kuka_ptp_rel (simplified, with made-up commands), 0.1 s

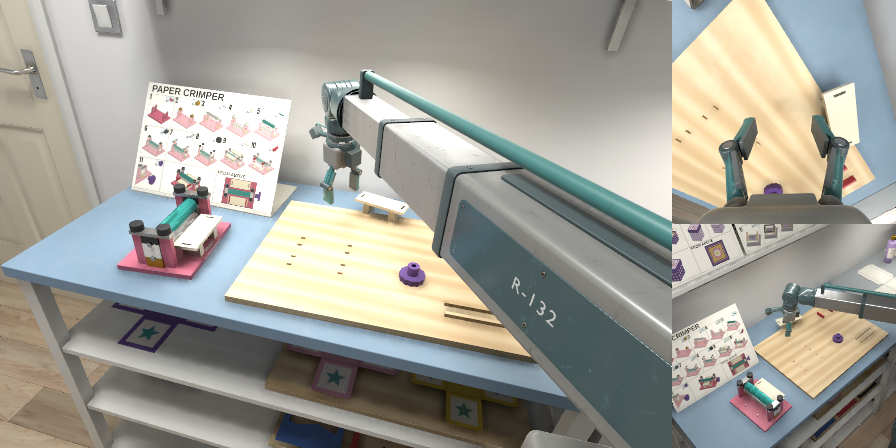R joints 60 89 168 168 -6 -82 -25, 437 -727 103, -2 -16 -99, -57 -81 14, 69. Torso joints 635. Base. Camera 279 109 529, 17 -84 -52, -97 -23 5

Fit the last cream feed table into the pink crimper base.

PTP_REL {A1 1.28, A2 -0.22, A3 -0.3, A4 -0.3, A5 -0.79, A6 1.59, A7 -4.49}
